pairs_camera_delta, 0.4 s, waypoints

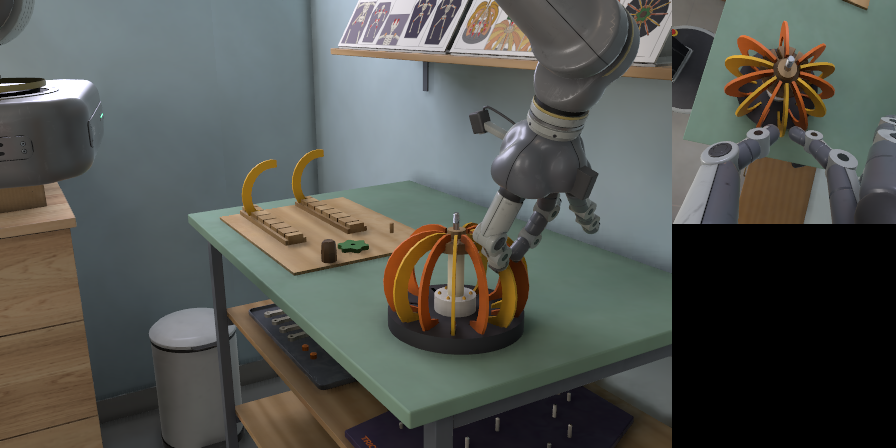R 214 33 860, -11 78 61, 78 -31 54, 11, tips 0 -18 176, 30 122 159, 0 16 178, -30 124 158. Base. Camera 414, -3 -96 -29

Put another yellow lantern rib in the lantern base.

position x=-1 y=-49 z=+35 rotation rx=-0.5 ry=+4.2 rz=+1.0 grip=+1 thumb thumb_x=+0 thumb_y=+1 thumb_z=+0 index index_x=+0 index_y=+4 index_z=-3 middle middle_x=+0 middle_y=+0 middle_z=+0 ring ring_x=+0 ring_y=+2 ring_z=-2 | base forward=+0 left=+0 turn_left=+0.0
